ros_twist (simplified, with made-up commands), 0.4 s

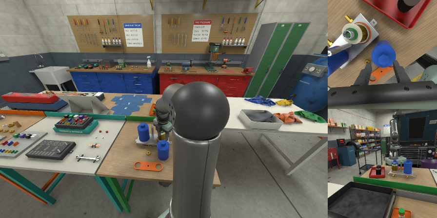R 404 -150 186, 0 0 -100, -96 -27 0, 50. Base. Camera 7 102 695, 70 -46 -55, -54 -84 0

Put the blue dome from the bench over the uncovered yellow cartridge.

twist: {linear: {x: -0.008, y: 0.003, z: -0.008}, angular: {x: 0.00, y: 0.01, z: 0.07}}
gripper: {position: 0.050}
cmd_vel: {linear: {x: 0.000, y: 0.000}, angular: {z: 0.000}}
